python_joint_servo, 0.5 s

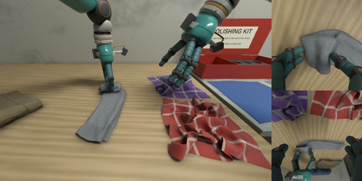R joints 61 49 -39 96 90 -82 -130, 483 -100 945, 0 50 -86, -100 -1 0, 125, tips 0 -72 145, 12 70 147, -12 70 146. L joints 103 33 -112 65 -63 62 -116, 560 108 861, -1 0 -100, -94 -34 1, 56, tips 0 38 145, 12 -36 147, -12 -36 147. Torso joints 480. Base. Head 0 33. Camera 197 0 1054, 84 0 -54, 0 -100 0
right.servo_j([1.073, 0.849, -0.687, 1.678, 1.570, -1.436, -2.261])
right.gripper.move(0.125)
right.move_thumb(0.000, -0.072, 0.145)
right.move_index(0.012, 0.070, 0.147)
right.move_middle(-0.012, 0.070, 0.146)
left.servo_j([1.806, 0.574, -1.947, 1.126, -1.104, 1.085, -2.030])
left.gripper.move(0.056)
left.move_thumb(0.000, 0.038, 0.145)
left.move_index(0.012, -0.036, 0.147)
left.move_middle(-0.012, -0.036, 0.147)
torso.move(0.480)
base.move(0.000, 0.000, 0.000)
head.move(0.000, 0.576)

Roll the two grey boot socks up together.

right.move_middle(-0.012, 0.071, 0.146)
left.servo_j([1.704, 0.475, -1.858, 0.797, -0.963, 1.308, -2.250])
left.gripper.move(0.057)
left.move_thumb(0.000, 0.038, 0.146)
